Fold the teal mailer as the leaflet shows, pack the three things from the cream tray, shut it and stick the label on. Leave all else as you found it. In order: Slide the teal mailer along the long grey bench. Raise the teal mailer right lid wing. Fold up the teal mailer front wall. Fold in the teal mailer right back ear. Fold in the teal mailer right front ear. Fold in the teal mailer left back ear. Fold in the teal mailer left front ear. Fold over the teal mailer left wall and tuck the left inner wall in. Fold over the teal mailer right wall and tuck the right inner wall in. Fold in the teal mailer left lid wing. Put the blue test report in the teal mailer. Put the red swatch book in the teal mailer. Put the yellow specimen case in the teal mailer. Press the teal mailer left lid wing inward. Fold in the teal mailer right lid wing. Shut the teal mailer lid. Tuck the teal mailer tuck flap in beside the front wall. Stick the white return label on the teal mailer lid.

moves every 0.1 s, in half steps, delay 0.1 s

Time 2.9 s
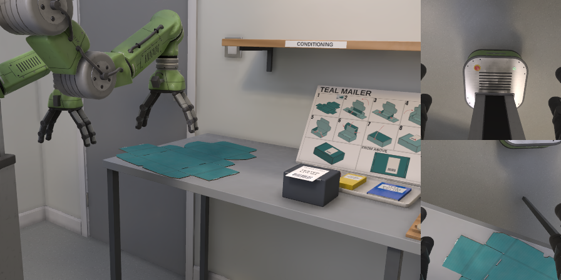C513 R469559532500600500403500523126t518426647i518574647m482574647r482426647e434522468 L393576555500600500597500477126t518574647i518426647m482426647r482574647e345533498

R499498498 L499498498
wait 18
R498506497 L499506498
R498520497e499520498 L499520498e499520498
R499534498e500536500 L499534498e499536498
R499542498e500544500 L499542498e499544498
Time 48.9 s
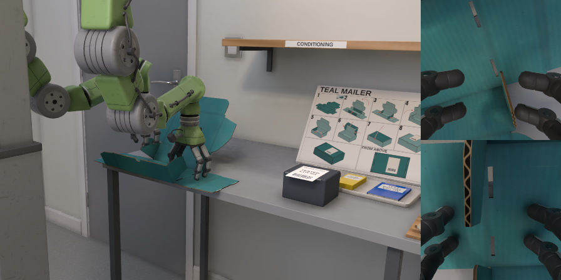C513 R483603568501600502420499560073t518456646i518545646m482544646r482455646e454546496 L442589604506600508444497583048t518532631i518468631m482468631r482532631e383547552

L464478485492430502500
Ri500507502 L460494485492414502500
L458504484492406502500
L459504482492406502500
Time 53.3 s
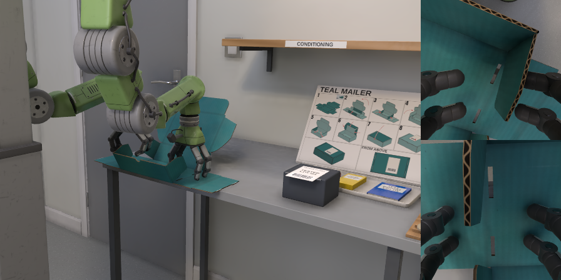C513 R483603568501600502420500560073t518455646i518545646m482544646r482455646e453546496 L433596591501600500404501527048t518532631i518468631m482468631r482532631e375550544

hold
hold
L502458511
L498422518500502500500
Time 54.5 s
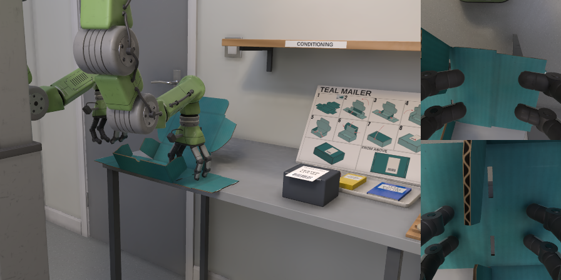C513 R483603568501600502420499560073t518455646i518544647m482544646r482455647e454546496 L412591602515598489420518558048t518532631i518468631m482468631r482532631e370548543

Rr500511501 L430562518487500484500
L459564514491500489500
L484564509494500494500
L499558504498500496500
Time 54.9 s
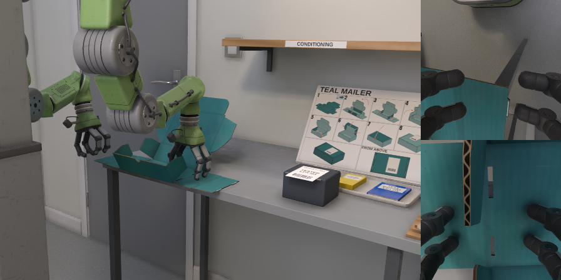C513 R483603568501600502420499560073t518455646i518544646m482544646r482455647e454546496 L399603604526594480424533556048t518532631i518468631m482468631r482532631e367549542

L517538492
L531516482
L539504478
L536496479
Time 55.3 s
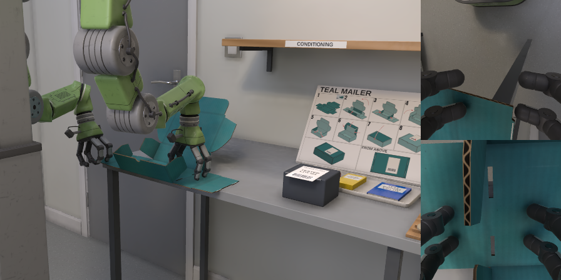C513 R483603568501600502420499560073t518455646i518545646m482544646r482455647e454546496 L403609602527594480425534556048t518532631i518468631m482468631r482532631e367550541

L530470491502500504500
L524440507503500507500
L537426517506500509500
L553428521508500510500
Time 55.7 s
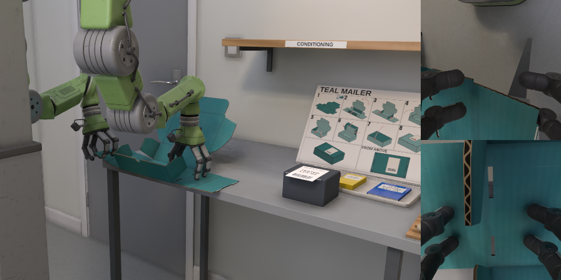C513 R483603568501600502420499560073t518455646i518545646m482544646r482456646e454546496 L408601600524595482423530557048t518532631i518468631m482468631r482533631e367550540

L568432517508500513500
L575438510508500513500
L583448498507500512500
L586456490506500509500
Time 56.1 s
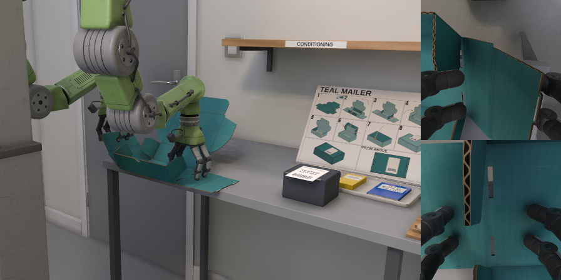C513 R483603568501600502420499560073t518455646i518545646m482544646r482455647e454546496 L421587602516598488421519558049t518533632i518468631m482468631r482533631e372547547

L583466484504500508500t500500499
L578478480504500505500
L568490478501500503500t500499499r500499500
L554498481
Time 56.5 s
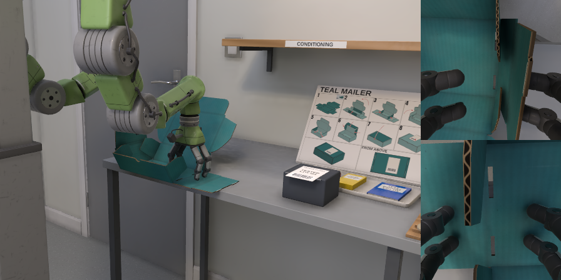C513 R483603568501600502420499560073t518455646i518545646m482544646r482456646e453546496 L437580598510599492420513559049t518533631i518468631m482468631r482533631e380544551

L532504492
Ri500505502 L508504503t500499500
L475504526498500496500r500499500
L447508546496500495500
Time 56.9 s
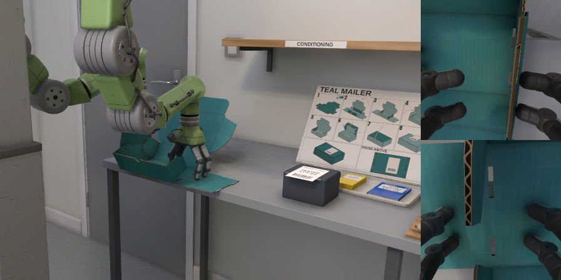C513 R483603568501600502420499560073t518455646i518545646m482544646r482456646e453546496 L442580596511599492420513559048t518532631i518468631m482468631r482533631e383544552

L434514555493500493500
L438522550491500492500
L447530544492500490500
L457534539492500490500r500501500
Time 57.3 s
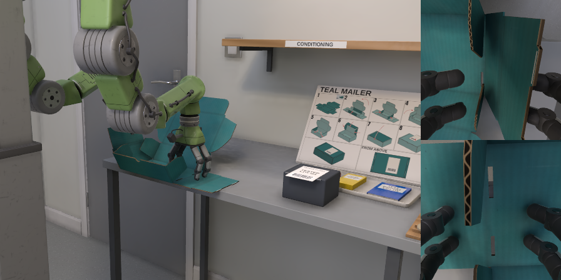C513 R483603568501600502420499560073t518455646i518545646m482544646r482456646e454546496 L429583606517598487421521558048t518532631i518468631m482468631r482532631e378545554

Ri500505502 L462540535494500491500
L467544531493500493500
L477536523496500495500t500501501
L487526515498500496500
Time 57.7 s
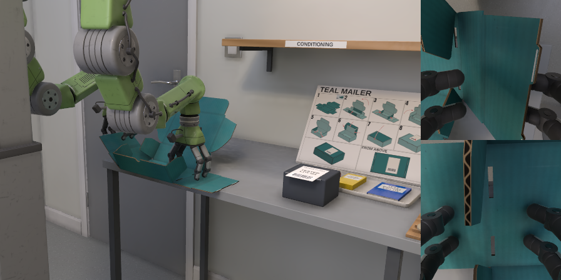C513 R483603568501600502420499560073t518455646i518545646m482544646r482456646e454546496 L421591612523596482423529557048t518532631i518468631m482468631r482533631e375546555

L496512509
Ri500505502
hold
hold
R497518493t500505494i500495494m500494493r500509494 L478468522501500503500
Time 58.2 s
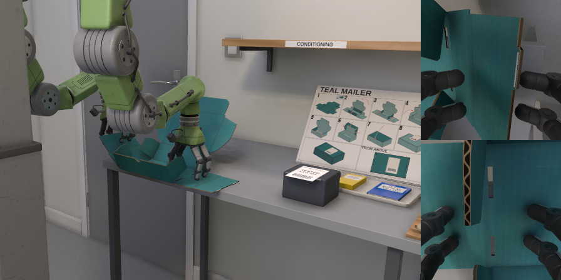C513 R483603568501600502420499560073t518455646i518544646m482544646r482455646e453546496 L420593613525595482423531557049t518533632i518468631m482468631r482533631e374547555

R496498492t500510489i500489486m500489485r500512486 L453438541502500504500
R495478487496498502500t500512485i500487485m500489485r500511485 L433440556
R494454484t500510489i500489489m500490490r500508489e499496497 L421470556497500498500e488460540
R491450474498500503500t500507494i500489495m500490496r500509495e498500496 L429522544494500494500e486476532
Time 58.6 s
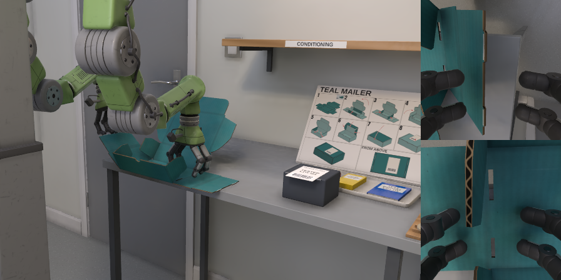C513 R482602567499600500420500560053t518465636i518534635m482533634r482468635e453546496 L412584620523596483423529557049t518533632i518468631m482468631r482533631e374544560

R490454472496500502500i500490498m500494499r500509498 L449570529494500494500
R494464477496500502500t500503500i500495500m500495500r500505500 L478600512498500496500
R497474483496500502500t500505500i500496500m500496500r500504500 L495598504
R500486493t500507500 L504564498
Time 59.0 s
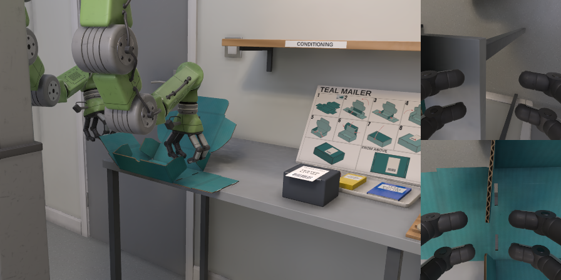C513 R480592562498600498420500560035t519472631i518523630m482525630r482477630e452545494 L401595627527594479424535556049t518533632i518468631m482468631r482533631e371542565

R501496496t500507498i500493497m500494497r500507497 L502526497
R499500497t500501500i500499500m500499500r500501500
Rt500500499i500496499m500496499r500504499
Rt500506497i500489495m500488495r500511495
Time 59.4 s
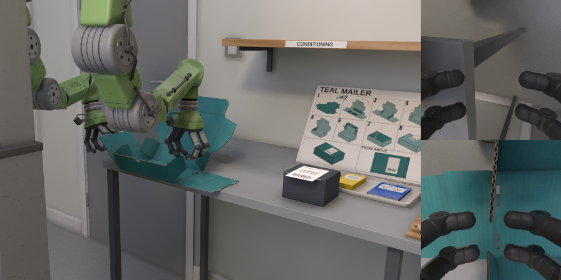C513 R481591561498600497420500560024t519479630i518519629m482520629r482481629e452545494 L401603627527594479424534556049t518533632i518468631m482468631r482533631e371544564

Rt500501501i500502501m500501501r500498501
hold
hold
L501498498
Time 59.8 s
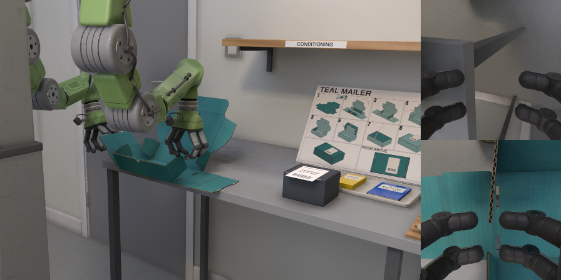C513 R480591561498600497420500560021t519481630i518518629m482517629r482483629e453545494 L401603627527594479424534556049t518533632i518468631m482468631r482533631e371544564

Rt500499500
R499498494 L499498497
R500498493 L497496493
R500498493 L497494493
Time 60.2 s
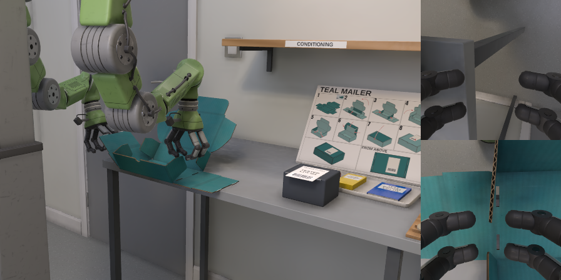C513 R480591561498600497420500560026t519479631i518521631m482521630r482479630e452545493 L402603627527594479424534556049t518533632i518468631m482468631r482533631e371544564

hold
hold
hold
Rt500513504i500493503
Rt500513505
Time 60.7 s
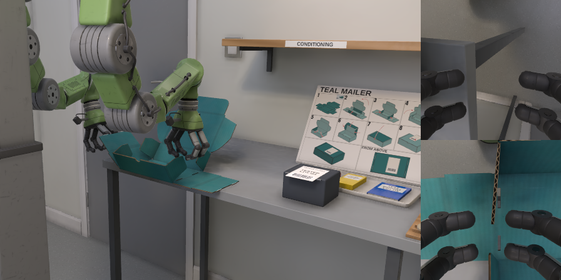C513 R480590560498600497420500560026t519479631i518521631m482521630r482479630e452545493 L401602626527594479424534556049t518533632i518468631m482468631r482533631e371544563

Rt500514503i500492502
Rt500507502i500490499
Ri500489497
Rt500501502i500489497
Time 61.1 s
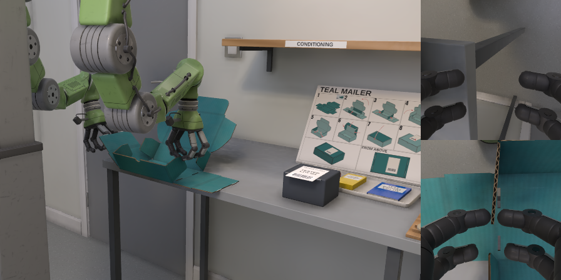C513 R480590560498600497420500560003t519494635i518513633m482521630r482479630e452545493 L401602626527594479424534556049t518533632i518468631m482468631r482533631e371544563

Rt500502500i500489496
Rt500504497i500488495
Rt500506495
hold
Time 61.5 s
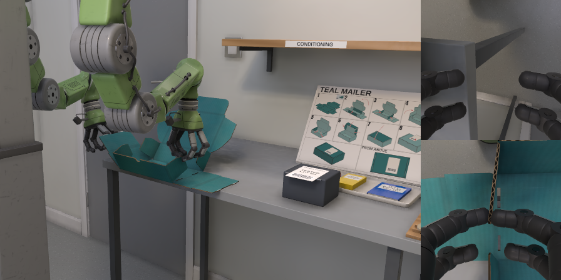C513 R480590560498600497420500560000t519493638i518507633m482521630r482479630e452545493 L401602626527594479424534556049t518533632i518468631m482468631r482533631e371544563

Rt499508494
Rt499510493
R500500500
R506508509
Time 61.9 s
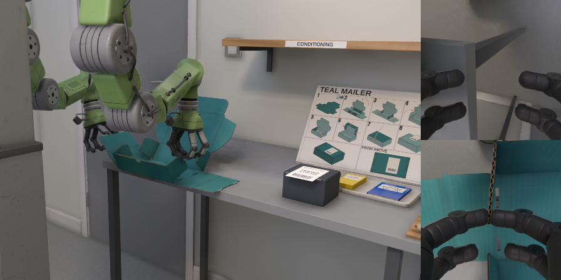C513 R480590560497600497420500560000t518493636i518507633m482521630r482479630e452545493 L401602626527594479424534556049t518533632i518468631m482468631r482533631e371544563

R515516517
R519522522
R517526521
R515524517
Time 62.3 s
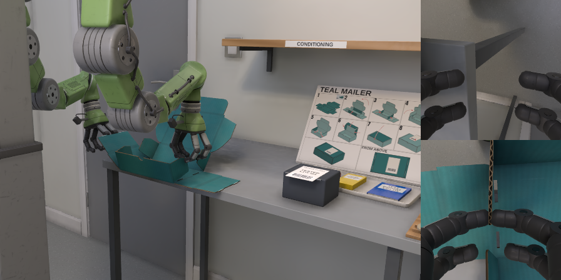C513 R483593564497600497420500560000t518493636i518507633m482521630r482479630e454545496 L401602626527594479424534556049t518533632i518468631m482468631r482533631e371544563

R511520512
R507510504
R503504499
hold
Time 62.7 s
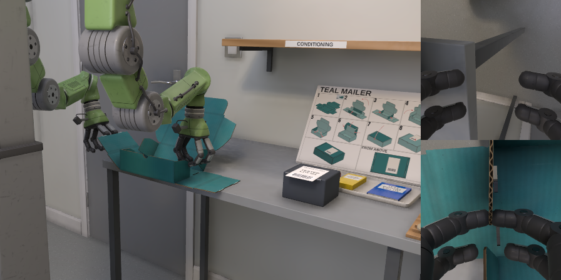C513 R485597567497600496420500560000t518493635i518507633m482521630r482479630e455545499 L401602626527594479424534556049t518533632i518468631m482468631r482533631e371544563

hold
Rt502502503m500493503r500507503
Rt503504502
Rt503507500m500492502r500508502
Rt502511496m500490499r500510499
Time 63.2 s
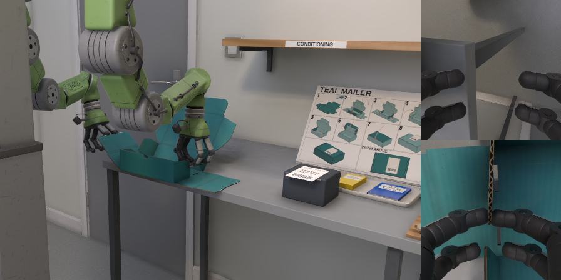C513 R485597567497600497420500560000t519492639i518506633m482517633r482483633e455545499 L401602626527594479424534556049t518533632i518468631m482468631r482533631e371544563

Rt500512493m500489498r500511498
Rt498510494m500489497r500511497
Rt496508494m500489496r500511496
hold
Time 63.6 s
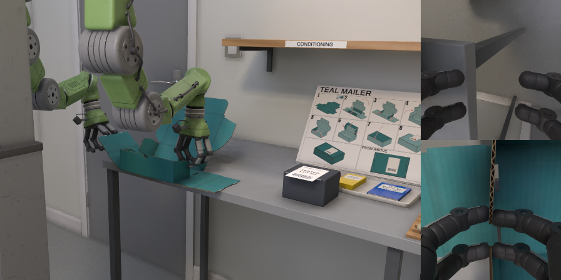C513 R485597567498600497420500560000t520494639i518507633m482508633r482492633e455545499 L401602626527594479424534556049t518533632i518468631m482468631r482533631e371544563

Rt499500501
Rt501501500
Rt502503498
Rt502507495
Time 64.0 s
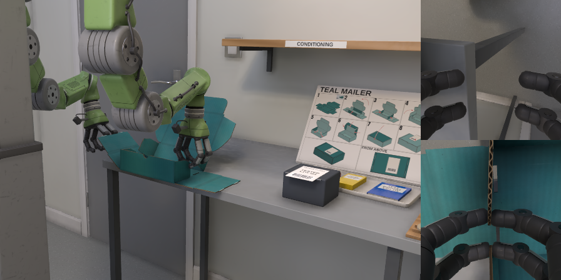C513 R485597567498600497420500560000t518491640i518506633m482507633r482493633e455545499 L401602626527594479424534556049t518533632i518468631m482468631r482533631e371544563

Rt502509494i500492496m500490495
R496510492500498500500t501510493
R490522486500496500500
R486536481
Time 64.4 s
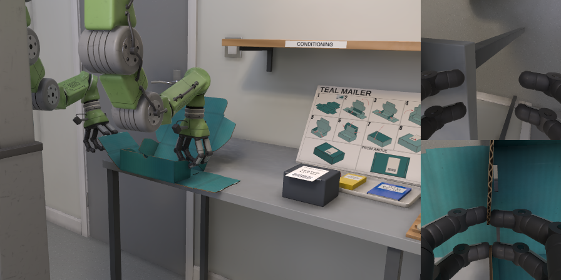C513 R485597567498600497419500559000t520492638i518506633m482507633r482493633e455545499 L401602626527594479424534556049t518533632i518468631m482468631r482533631e371544563

R483544482499498502500
R485544487
R487542491t498500504
R490536493t496502504
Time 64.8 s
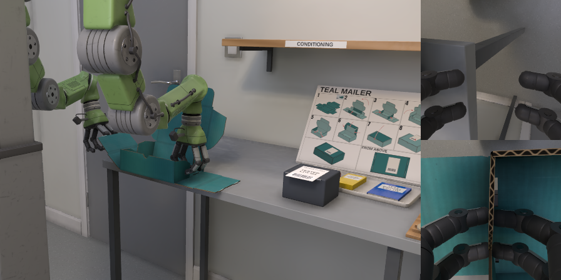C513 R483603565498600497418500558000t520494635i518507633m482506633r482493633e454547496 L401602626527594479424534556049t518533632i518468631m482468631r482533631e371544563

R495526497t494504503
R498522496t494507500
Rt497510498
hold
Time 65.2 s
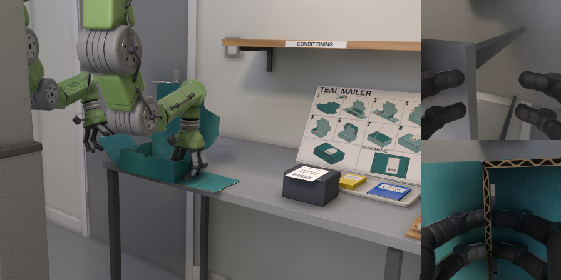C513 R482606564497600497418500558000t516493638i518506632m482506633r482493633e453547496 L401602626527594480424534556049t518533632i518468631m482468631r482533631e371544563

hold
hold
L503508485506496509500
L511512469510494517500
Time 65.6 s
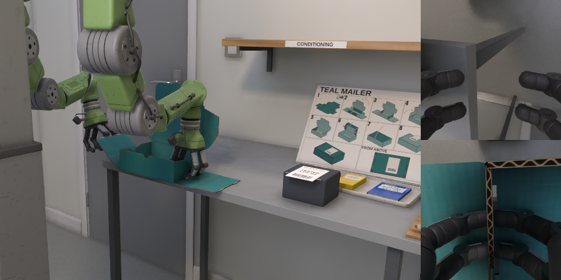C513 R482606564497600496419500558000t516494637i518508633m482507633r482493633e454547496 L401602626527594480424534556049t518533632i518468631m482468631r482533631e371544563

L537510455512496515500
L561504452508498510500
L570498450500500500500
L566490455494500494500
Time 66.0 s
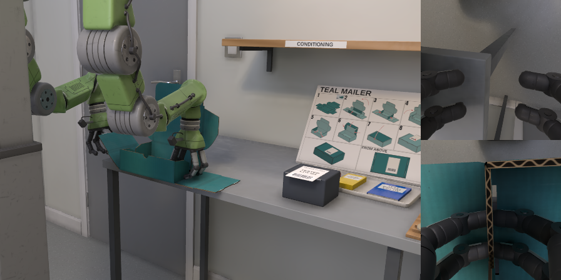C513 R482606564497600496418500558000t516494637i518508633m482507633r482493633e454547496 L407604618518597487420522555049t518533632i518468631m482468631r482533631e372547554

L560480461490500486500
L557468466490500483500
L550454469491500489500
L547444469
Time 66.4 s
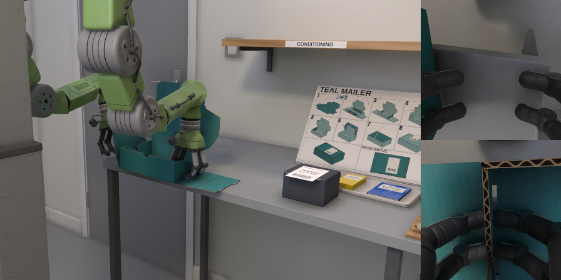C513 R482606564497600496418500558000t516494637i518508633m482507633r482493633e454547496 L420600609525595482422531554049t518533632i518468631m482468631r482533631e373547551

L550446469
L552456465
L557478462i500498500m500497500
L558504457i500493502m500492501
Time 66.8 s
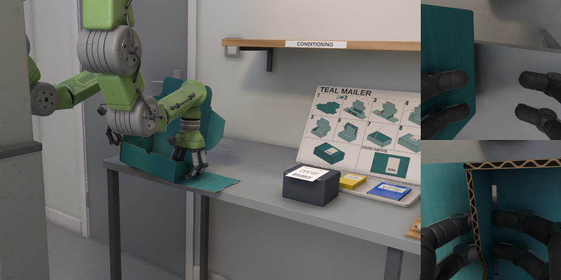C513 R482606564497600496418500558000t516494637i518507633m482506633r482492634e454547496 L429589603528594481422534553043t518533632i518474630m482474630r482533631e374546551

L547520462i500487504m500487503
L534524468i500480507m500480505
Rt499507499 L529526471i500475509m500475507
Li500471509m500471507
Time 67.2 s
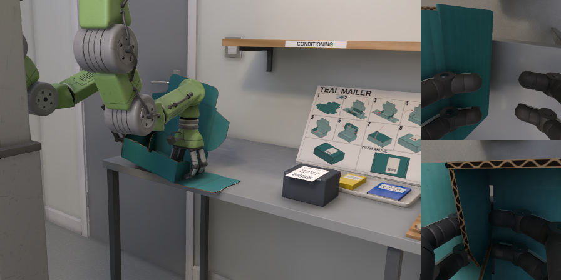C513 R481605564498600496418501558000t516491639i518506633m482506632r482492634e454547496 L434586601532593479423538552032t518533632i518484624m482484625r482533631e375546551

Li500468509m500469507
Rt499510498 Li500467508m500468506
Lt500500499i500479508m500480506r500499499
L536538471505508513500t500496499i500494504m500494503r500495499
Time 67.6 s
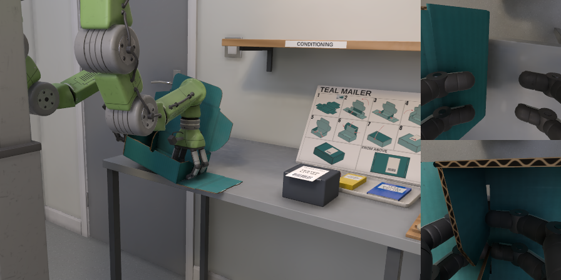C513 R482605564499600496419501558000t516488639i518503632m482506632r482492634e454547496 L435585601533592478424539552041t518533632i518476628m482475629r482533631e375546551

L557550466507514514500t500495499i500499502m500500501
R510504500499500502500 L510502500499500502500t500499500i500491503m500491502r500499500
R507506500501500503500i500496498 L496492502499496502500i500480507m500480506r500502500
Ri500495497 Li500479506m500479506
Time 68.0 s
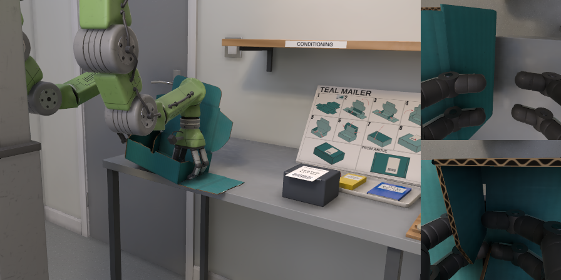C513 R483605563499600495419502558000t516486641i518500630m482506632r482492634e454547496 L437586600535590474427544553030t518529631i518483626m482483626r482529630e376546553

Li500485503m500494501
Rt499508497 Li500487502
Rt499508497 Li500489502
Rt499508498
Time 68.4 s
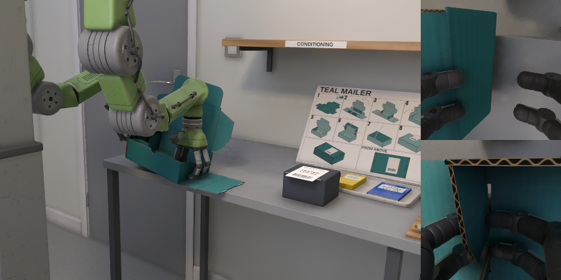C513 R484605564499600495419502558000t516489641i518503631m482506633r482492634e454547496 L437585601534591476426542553047t518531631i518468630m482467631r482531630e376545553

R497508501 Lm500501500
L502506497t500501500i500491503r500501501
L499514502504502505500i500492503
L496524507506504509500
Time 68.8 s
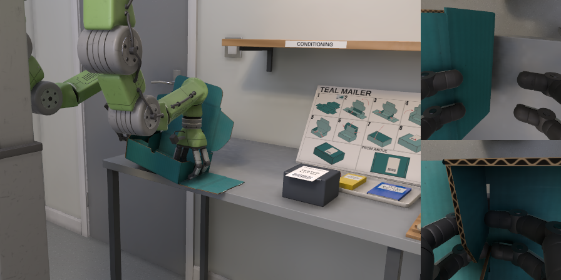C513 R484605564499600495419502558000t516488641i518502631m482506633r482492634e454547496 L437585601534591476426541553049t518531631i518467630m482467631r482531631e376545553

L493532510508504513500
L493536507512502515500i500493503
L495526504514500519500
L498512499517498521500
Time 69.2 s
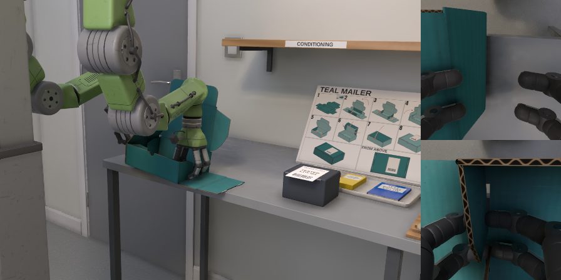C513 R484605564499600495419502558000t516488642i518502631m482506633r482492634e454547497 L435590604527594480425534557050t518532631i518467631m482468631r482532631e377545553

L502502497518498524500i500493502
L503498495519500525500i500496501
L505498496516500523500
L502500497513500516500i500496501
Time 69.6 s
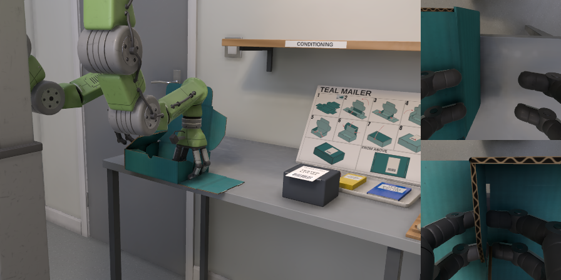C513 R484605564499600495419502558000t516488642i518502632m482506633r482492634e454547497 L435590604513599491421516560051t518532631i518465632m482468631r482532631e379545552

L501502498i500496501
hold
L498504499501498503500i500496501
Li500497501
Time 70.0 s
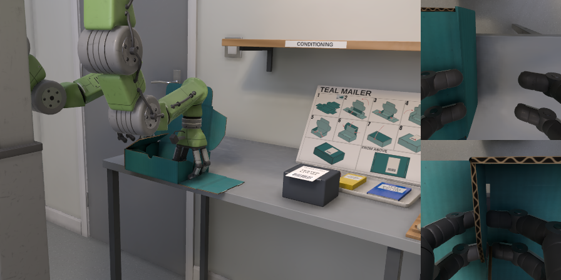C513 R484605564499600495419502558000t516488642i518502632m482506633r482492634e454547497 L435589603507600496421508560050t518532631i518466632m482468631r482532631e380544551

hold
L500504500
L507500493497500498500
L518494483494500491500i500498500
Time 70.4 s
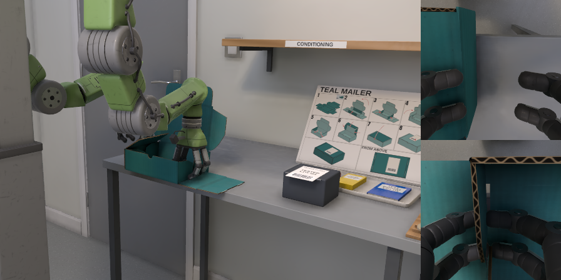C513 R484605564499600495419502558000t516488642i518502632m482506633r482492634e454547497 L435589603506600496420508560049t518532631i518467632m482468631r482532631e380544551

L525496478488500482500
L526506479481500475500
L519510486481500475500
L511510491486500481500m500499501
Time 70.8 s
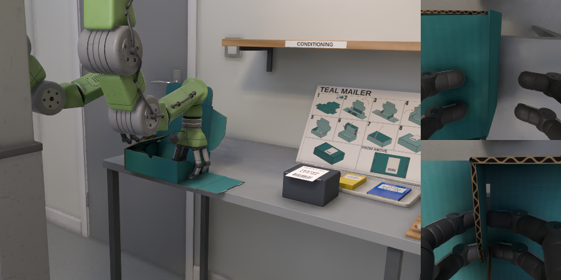C513 R484605564499600495419502558000t516488642i518502632m482506633r482492634e454547497 L440589599520597485423525558048t518532631i518468631m482468631r482532631e379545551

L505508496492500490500i500496502
hold
Li500496502
Lm500499501
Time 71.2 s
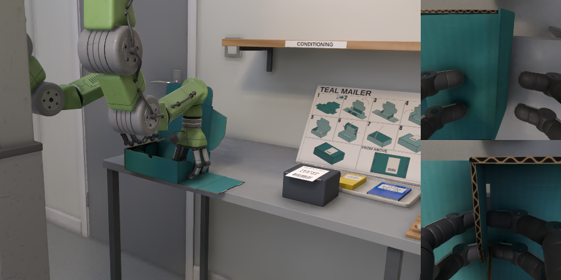C513 R484605564499600495419502558000t516488642i518502632m482506633r482492634e454547497 L442589598526595481425533557049t518532631i518467631m482468631r482532631e378546552

L498504499
L500508493t500496500i500504500m500504500r500495500
L504518483i500505499m500504499r500495499
L505528475502500504500
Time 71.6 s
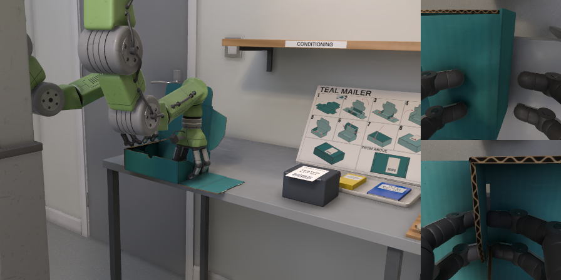C513 R484605564499600495419502558000t515488641i518502632m482506633r482492634e454547497 L442590597526595481425533557046t518530631i518469631m482470631r482530631e378546551

L499536473506500509500i500501500r500499500
L491540474509500511500t500495498i500505499m500506499r500494498
L486544478512500515500t500490496i500513495m500513495r500486494
L483544482512500518500t500492497i500511496m500511496r500489495
